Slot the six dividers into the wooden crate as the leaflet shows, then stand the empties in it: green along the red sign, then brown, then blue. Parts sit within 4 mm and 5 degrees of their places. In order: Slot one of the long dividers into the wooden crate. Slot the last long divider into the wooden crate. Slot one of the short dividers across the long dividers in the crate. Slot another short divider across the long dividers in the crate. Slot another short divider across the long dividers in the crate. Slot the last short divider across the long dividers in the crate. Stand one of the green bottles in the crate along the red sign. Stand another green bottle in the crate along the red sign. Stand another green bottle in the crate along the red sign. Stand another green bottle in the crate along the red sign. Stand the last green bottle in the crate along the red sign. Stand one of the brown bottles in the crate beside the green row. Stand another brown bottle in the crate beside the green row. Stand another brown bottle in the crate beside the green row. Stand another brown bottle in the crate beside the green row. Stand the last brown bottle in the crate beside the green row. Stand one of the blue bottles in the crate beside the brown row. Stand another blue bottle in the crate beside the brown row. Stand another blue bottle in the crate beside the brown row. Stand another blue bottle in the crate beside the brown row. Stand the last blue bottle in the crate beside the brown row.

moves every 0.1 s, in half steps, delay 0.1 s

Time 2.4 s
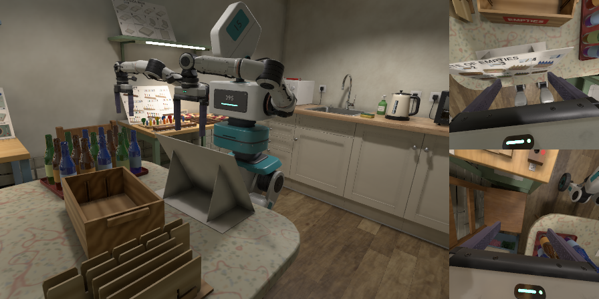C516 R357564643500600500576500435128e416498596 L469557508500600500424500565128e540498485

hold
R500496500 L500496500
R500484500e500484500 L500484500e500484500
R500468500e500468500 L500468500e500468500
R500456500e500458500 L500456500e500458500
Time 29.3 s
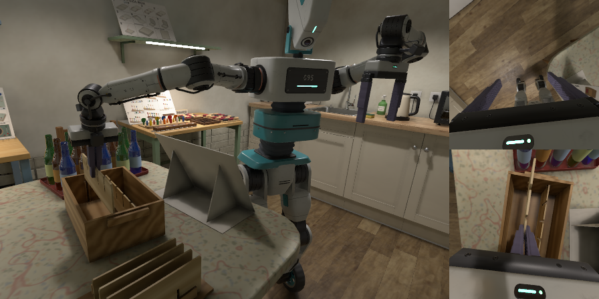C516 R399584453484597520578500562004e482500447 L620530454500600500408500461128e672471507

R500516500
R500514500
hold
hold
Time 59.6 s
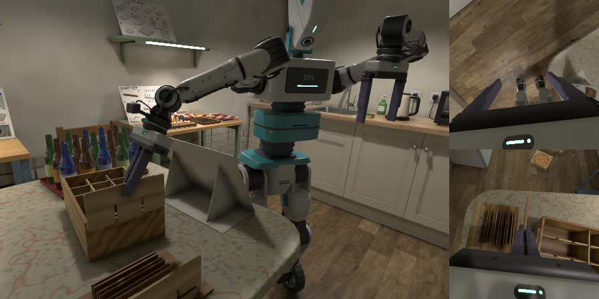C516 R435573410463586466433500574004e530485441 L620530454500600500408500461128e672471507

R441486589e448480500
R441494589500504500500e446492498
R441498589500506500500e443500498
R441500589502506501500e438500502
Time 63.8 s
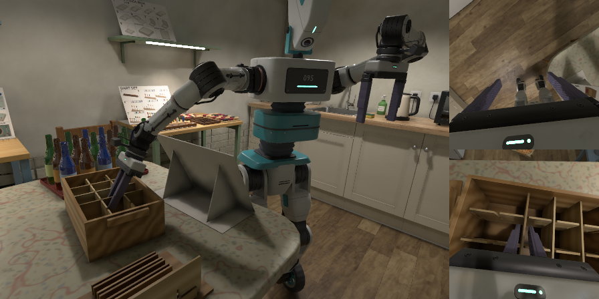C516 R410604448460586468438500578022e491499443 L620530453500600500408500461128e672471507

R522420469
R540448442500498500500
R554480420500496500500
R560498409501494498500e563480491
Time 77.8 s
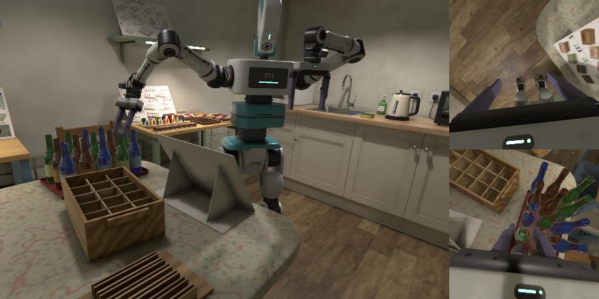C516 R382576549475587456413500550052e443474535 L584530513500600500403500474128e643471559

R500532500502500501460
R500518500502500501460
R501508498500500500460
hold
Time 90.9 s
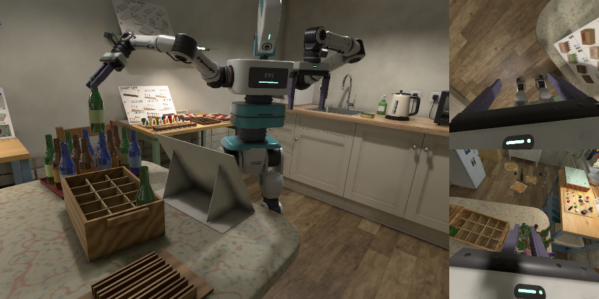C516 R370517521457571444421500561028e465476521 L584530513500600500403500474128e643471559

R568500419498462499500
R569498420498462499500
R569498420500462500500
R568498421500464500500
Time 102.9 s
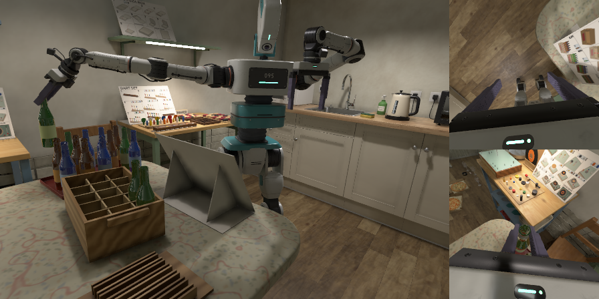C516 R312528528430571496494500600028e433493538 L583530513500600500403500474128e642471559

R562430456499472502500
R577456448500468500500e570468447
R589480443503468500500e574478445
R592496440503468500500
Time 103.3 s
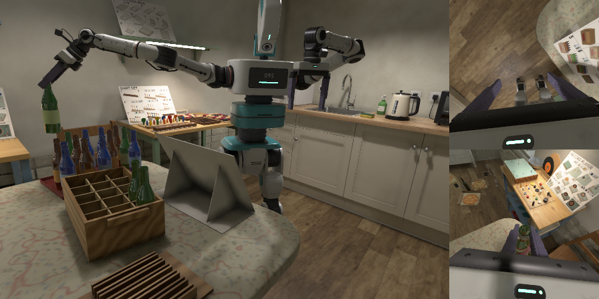C516 R326517519431570481474500597028e448484527 L584530513500600500403500474128e643471559

R595502439501468498500
R595502439501470498500
R595504439501470498500
R595504439501468498500
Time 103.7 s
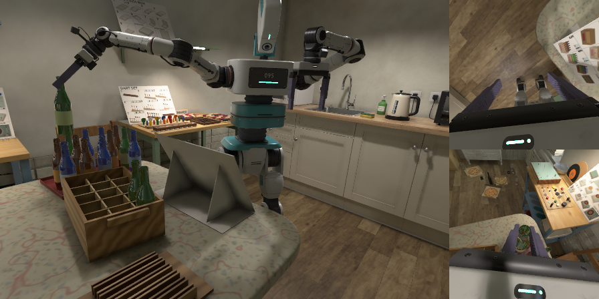C516 R347517506437570466452500588028e465480520 L584530513500600500403500474128e642471559

R598504439500468497500
R598502439500468497500
R596502441500468500500
R596502441500468500500
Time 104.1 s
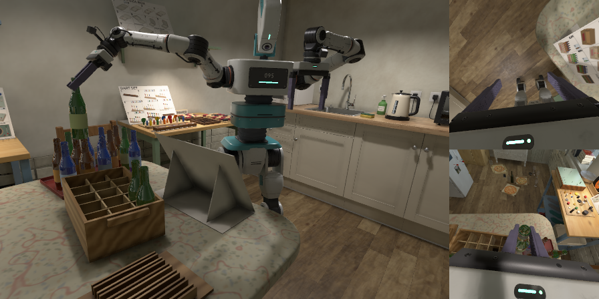C516 R368517493447570452433500574028e479477517 L584530513500600500403500474128e642471559

R596502441501470498500
R598502442501470498500
R597500443501468498500
R597500443501468498500
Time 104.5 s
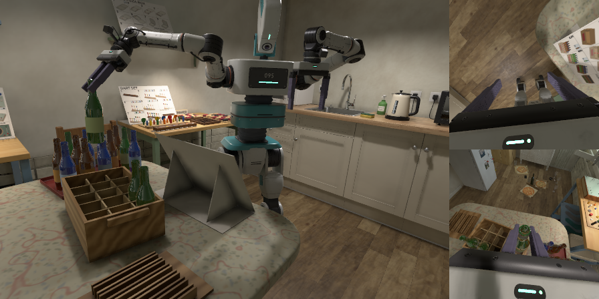C516 R389517481460571442417499556028e493476516 L584530513500600500403500474128e642471559

R597500443500468500500
R595502445498468499500
R589502450500470500500
R567508463500478500500
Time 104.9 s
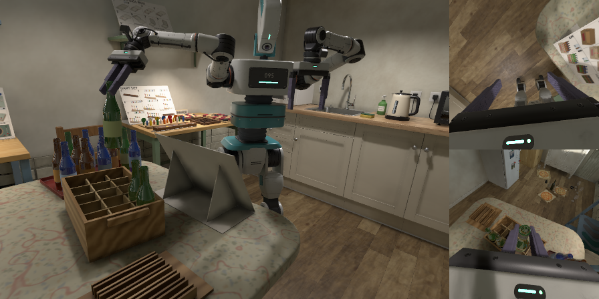C516 R413518467477571433405499532028e503476517 L584530513500600500403500474128e643471559

R545516476501486498500
R522516487
R507510495500498500500
R502504501
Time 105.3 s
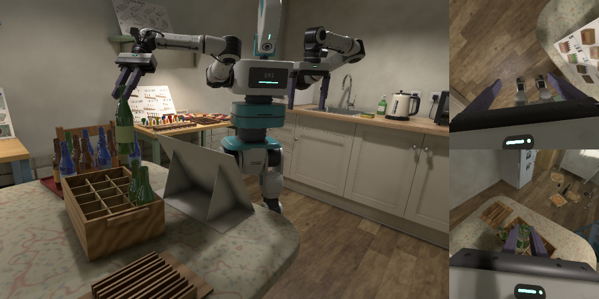C516 R419521464481571432403500526028e506478517 L584530513500600500403500474128e643471559

hold
hold
hold
hold
R500520500
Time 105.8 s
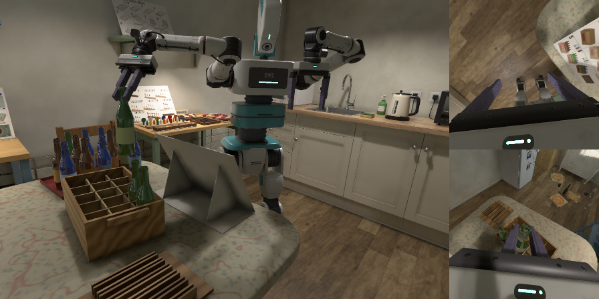C516 R419521464482571432403500526028e506478517 L584530513500600500403500474128e643471559

R498546499501500498500
R498572499503500497500
R500590500504500495500
R500600500e495544488
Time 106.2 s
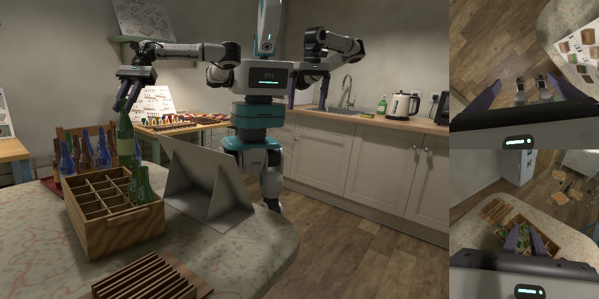C516 R419536463483572433403501526028e505485515 L584530513500600500403500474128e643471559

R500602500e496546489
R500604503e498552490
R500604503e497554492
R502600501e492554493
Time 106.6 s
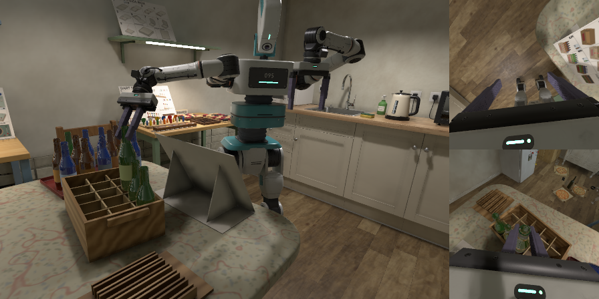C516 R419559463483572433403501526028e504496512 L584530513500600500403500474128e643471559

R500590500e488550495
R500572503e493540496
R500550503
R502532501
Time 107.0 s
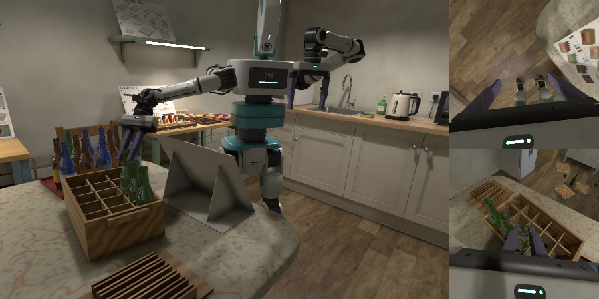C516 R419576463483573433403501526028e502506512 L584530513500600500403500474128e643471559

R502522501502500501524
R500512500
hold
R500504500
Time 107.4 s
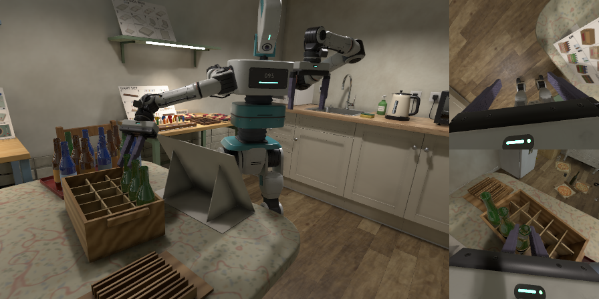C516 R419579463483573434403501526036e502507512 L584530513500600500403500474128e642471559

hold
hold
hold
hold
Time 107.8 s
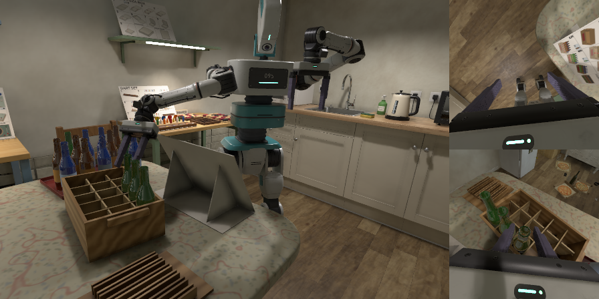C516 R419579463483573434403501526052e502508512 L584530513500600500403500474128e642471559

hold
hold
hold
R500468500
R497438503
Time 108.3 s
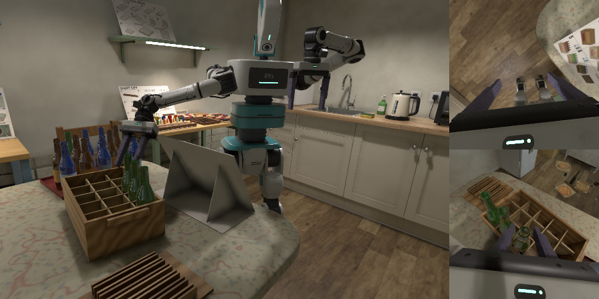C516 R419576463483573434403501526052e503506512 L583530513500600500403500474128e642471559

R483428514500508500500
R463438531500518500500e492458501
R440464548498526499500
R424488561500534500500
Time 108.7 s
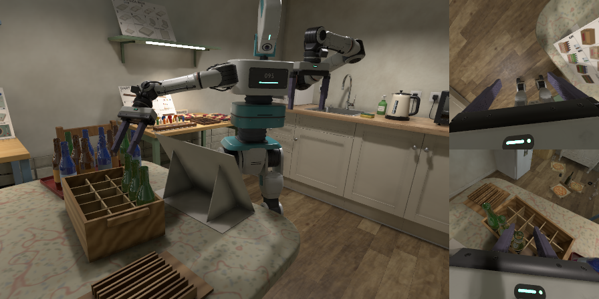C516 R413564468477573435406501535052e501498512 L584530513500600500403500474128e643471559

R417500566500538500500
R415500567499538502500
R414500569499538502500e462498499
R416502570502538501500e460494500
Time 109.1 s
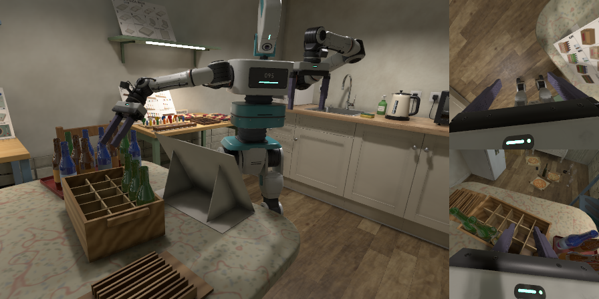C516 R395563482460572444419501559052e494499511 L584530513500600500403500474128e643471559

R419502570502538501500
R419500570499538502500
R417500571499538502500
R417500571502538501500
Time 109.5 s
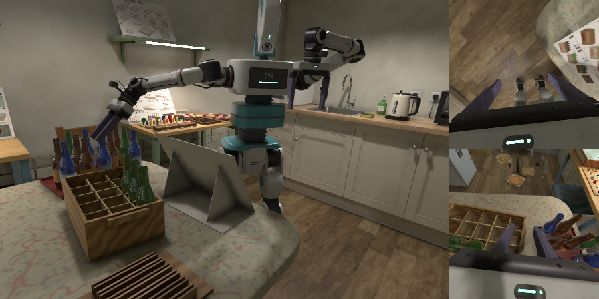C516 R376564498445572458440501580052e484499512 L584530513500600500403500474128e643471559

R420500571502538501500e448498508
R420500571500538503500e450498509
R422500572500538503500e447500512
R422500572502538501500e444502515
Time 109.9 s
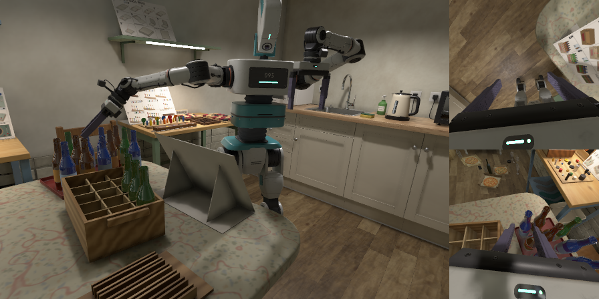C516 R358564514435572476465500594052e472499514 L584530513500600500403500474128e643471559

R423500571500538500500e440498520
R423500571499538502500
R422500572500538503500
R423500571502538501500
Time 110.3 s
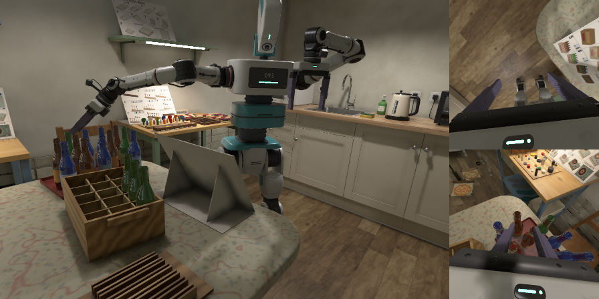C516 R340564529430572495494500600052e458500519 L584530513500600500403500474128e643471559

R428500568500536503500
R435500563500532503500
R451502547499526502500
R470502532499518502500
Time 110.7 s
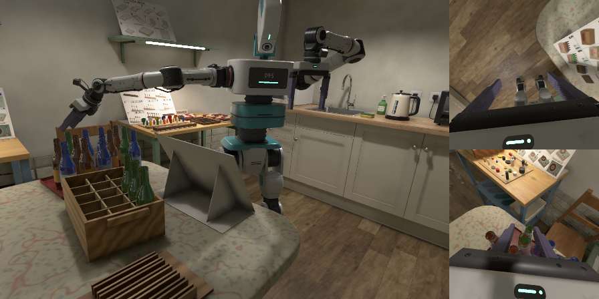C516 R325564544431571514519499598052e445508527 L584530513500600500403500474128e643471559

R484502515500510500500
R492504506
hold
R499502502
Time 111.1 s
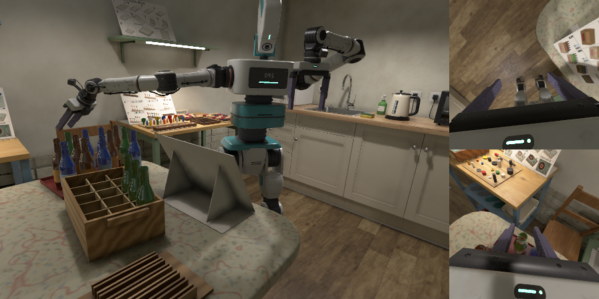C516 R321565547432571519526500597052e442510529 L584530513500600500403500474128e643471559

hold
hold
hold
R500518500
R498536499
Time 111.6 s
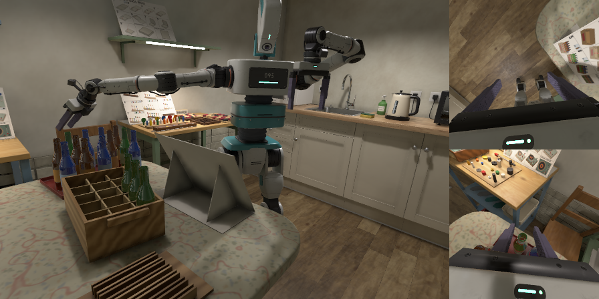C516 R321566547432571518526500597052e442510529 L584530513500600500403500474128e643471559

R497548500
R500550500
R500544500
R500534500499500502460
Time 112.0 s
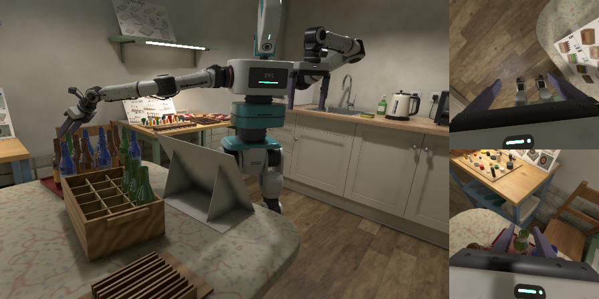C516 R321576547432571519526500597052e441516531 L584530513500600500403500474128e643471559

R500520500499500502460
R501508498500500500460
hold
R500500500500500500460
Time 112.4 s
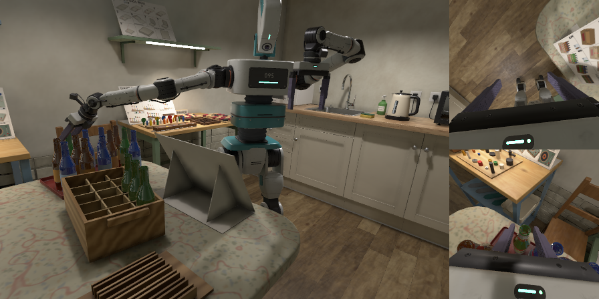C516 R321580547432571518526500597031e441517531 L584530513500600500403500474128e643471559

hold
hold
hold
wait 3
R500468500
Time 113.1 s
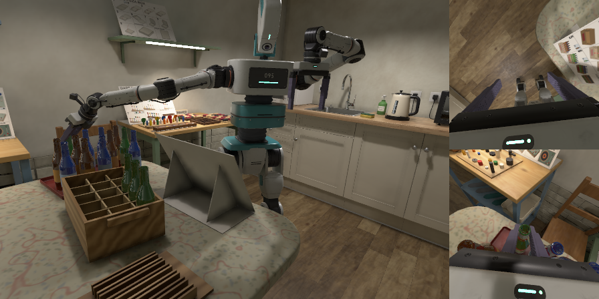C516 R321580547431571518526500597027e441517531 L584530513500600500403500474128e643471559

R500434500
R502408501
R502394501
R500390500
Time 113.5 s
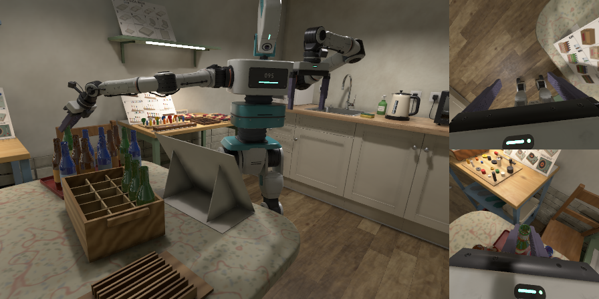C516 R321561547432571518526500597027e442508529 L584530513500600500403500474128e642471559

R498390499
R498390499
R500390500
R504392498
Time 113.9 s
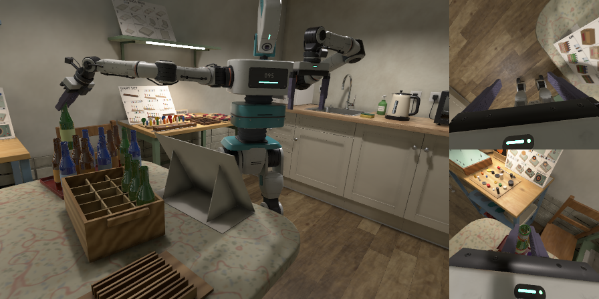C516 R322534547432571518526500597027e442497529 L584530513500600500403500474128e642471559

R511398491502498501500
R527418475502488501500
R544440459499478502500
R561466445499470502500e567472460
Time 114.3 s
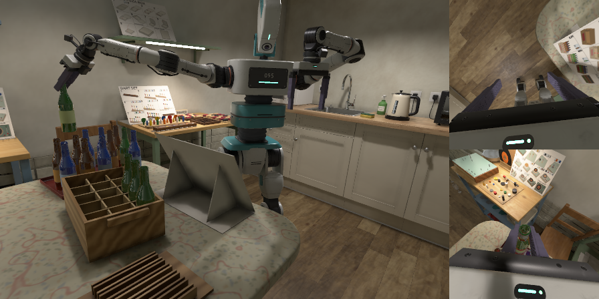C516 R329518540430571509514501599027e447488527 L584530513500600500403500474128e642471559

R575486435502464501500
R580498432503462500500
R583500429501464498500
R583500429500464497500
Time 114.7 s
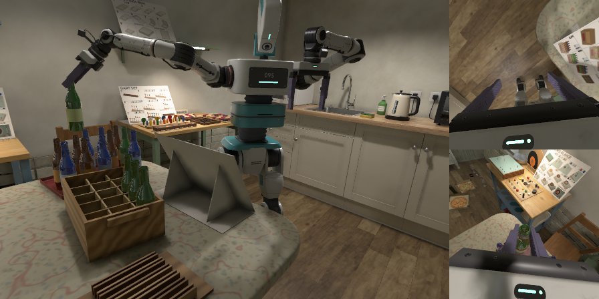C516 R345517527429570492489500599027e465483519 L584530513500600500403500474128e643471559

R584500430500462497500
R584500430500462500500
R586500429500462500500
R586500431501462498500
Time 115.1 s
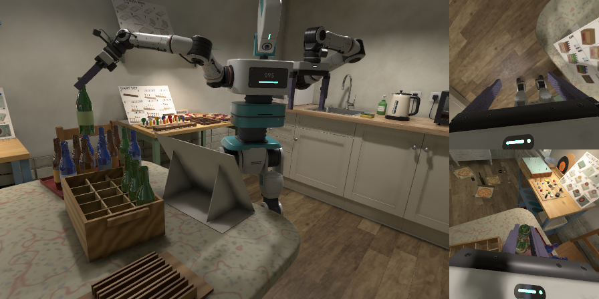C516 R366517510435570470458500591027e481478516 L584530513500600500403500474128e643471559

R586500431501462498500
R586500431501462498500
R586498431500462497500
R587498430498462499500
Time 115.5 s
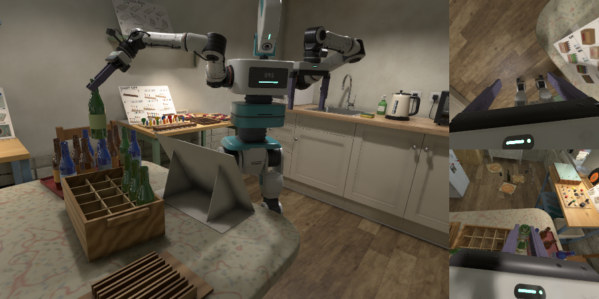C516 R383517496445571455436500577027e494475517 L584530513500600500403500474128e643471559

R587500433500462500500
R586502434500464500500
R579502439500466500500
R561510455500474500500
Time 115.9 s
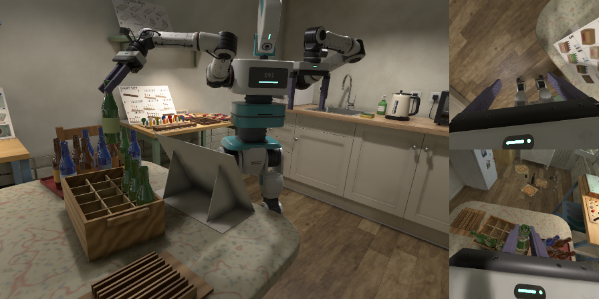C516 R401518482459570442418500557027e504474518 L584530513500600500403500474128e643471559

R540516472501482498500
R520514486
R507510495
hold
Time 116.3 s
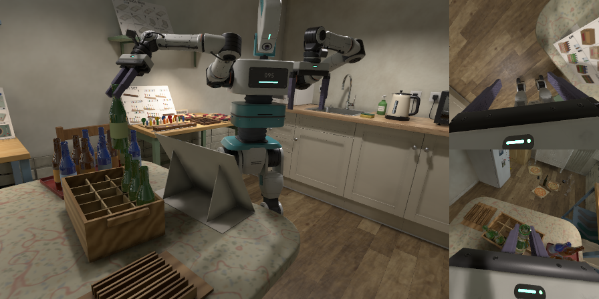C516 R407521478465571439413500550027e506475518 L584530513500600500403500474128e643471559

hold
hold
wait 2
R500520500
R500546500
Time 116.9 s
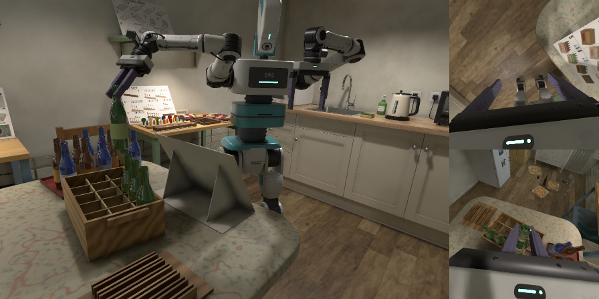C516 R407521478464571439414500550027e506476518 L584530513500600500403500474128e643471559

R501572498e498528490
R501590498500500500500e495538488
R500600500e492548485
R500602503e492554485
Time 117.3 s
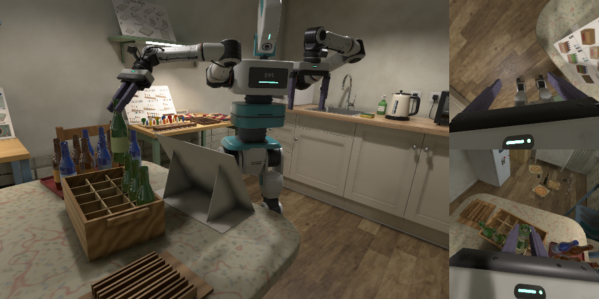C516 R407539478464570439413500550027e505484515 L584530513500600500403500474128e643471559

R502604501e491558487
R500604503e489562488
R502600501e487560491
R502592501e491554495
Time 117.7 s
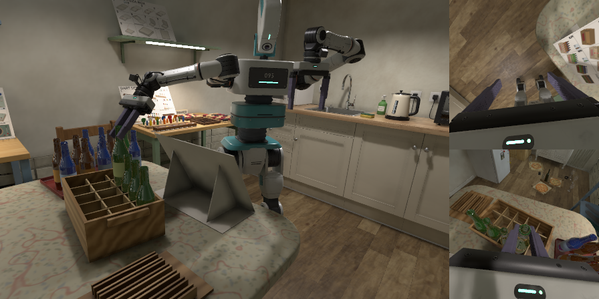C516 R407562478464570439413500550027e503498512 L584530513500600500403500474128e643470559

R502572501e493546496
R502550501e494532500
R502532501
R502524501500500500525
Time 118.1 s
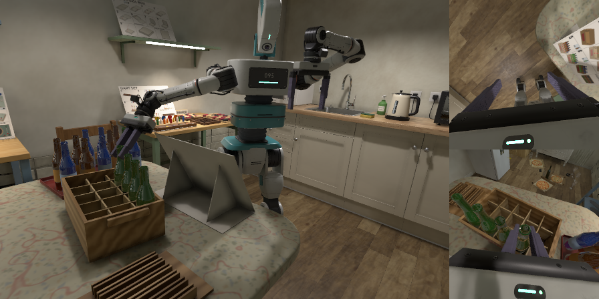C516 R407578478464571439413500550027e502506512 L584530513500600500403500474128e643471559

R500510500
hold
hold
hold
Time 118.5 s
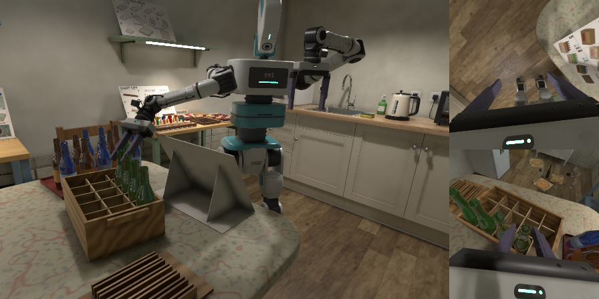C516 R407579478464571439413500550052e502507512 L584530513500600500403500474128e643471559

hold
R500472500
R500442503
R493428520501506498500e504446501
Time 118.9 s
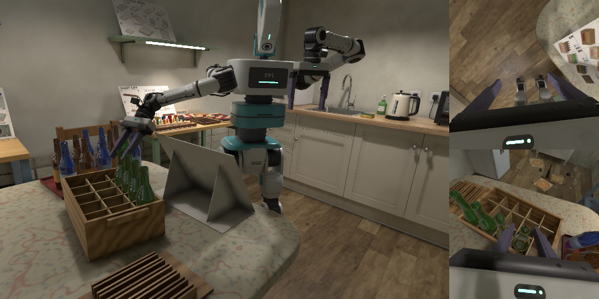C516 R407573478464571439413500550052e503504512 L584530513500600500403500474128e643471559

R486434544503512497500
R474460573504522495500
R467488593507528495500e486482501
R465500602507532495500e482486500
